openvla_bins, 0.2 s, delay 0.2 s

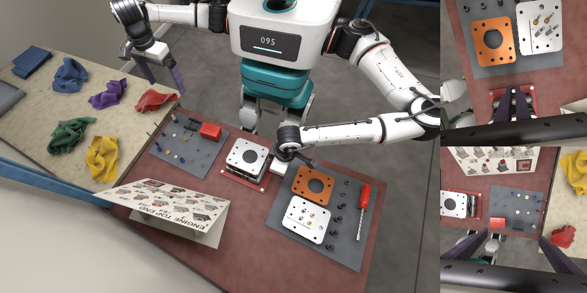R -193 -222 729, 15 46 87, -87 -36 34, 128. L 227 98 772, 15 46 87, -47 81 -35, 9. Base. Camera 866, -15 -46 -88

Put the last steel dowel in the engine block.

128 128 128 128 128 128 255 90 115 129 128 128 128 0 128 128 128
